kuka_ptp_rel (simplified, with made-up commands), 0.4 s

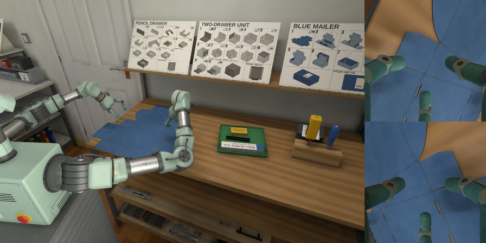R joints 59 60 -25 86 -139 112 -35, 577 -454 99, 49 25 -84, -84 -14 -53, 59, tips 0 -38 147, 32 19 146, -32 19 146. L joints 92 2 -81 49 -107 77 -22, 687 -96 81, 27 -49 -83, 63 -57 54, 59, tips 0 38 146, 32 -19 146, -32 -19 146. Torso joints 203. Base. Camera -418 -634 738, 84 12 -53, 11 -99 -4

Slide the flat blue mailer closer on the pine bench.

R: PTP_REL {A1 -7.45, A2 -0.34, A3 3.06, A4 -0.54, A5 2.26, A6 -6.24, A7 1.18}
L: PTP_REL {A1 -3.08, A2 0.17, A3 -0.47, A4 -0.10, A5 -0.31, A6 -2.68, A7 0.39}
L: GRIP(60.1)
